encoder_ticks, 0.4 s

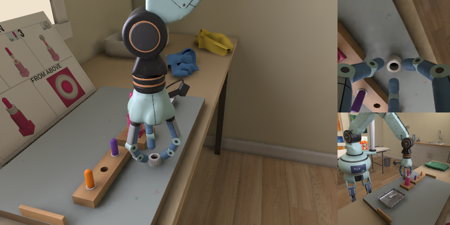R joints -29 42 91 -6 41 -102, 466 267 55, 0 0 -100, -71 71 0, 33, tips 0 -26 146, 21 12 145, -21 12 145. Torso joints 280. Base. Camera 185 643 417, 47 -73 -50, -85 -53 -2
1722,2526,3081,1985,2513,884,33,0,-26,146,21,12,145,-21,12,145,280,0,0,2048

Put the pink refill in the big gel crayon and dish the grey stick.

1723,2549,3079,1982,2492,886,36,0,-26,146,23,13,147,-23,13,146,280,0,0,2048
